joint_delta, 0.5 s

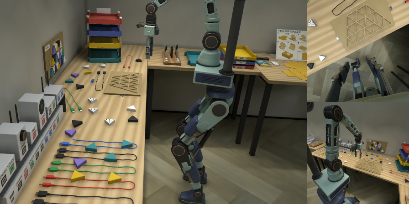R joints 1 8 5 123 -1 50 5, 399 23 257, 0 -1 -100, 0 -100 1, 63. Torso joints 360. Base. Camera 19 1796 788, 17 -89 -43, -97 -21 7

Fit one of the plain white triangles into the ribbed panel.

R374585554468471449695501
